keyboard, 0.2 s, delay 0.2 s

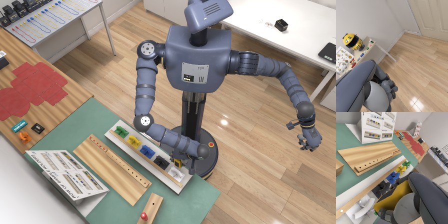R 13 1242 489, -6 100 3, -94 -7 34, 34, tips 23 18 124, 21 69 126, 3 65 125, -13 61 121, -28 87 110. L 623 1101 495, 0 100 0, -53 0 85, 0, tips 21 -44 80, 18 -47 124, 6 -44 74, -10 -40 66, -22 -38 60. Base. Camera 1444, -3 84 55, 100 3 0

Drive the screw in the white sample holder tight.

R> d1 r1 q7 x14 thumb -2 0 -1
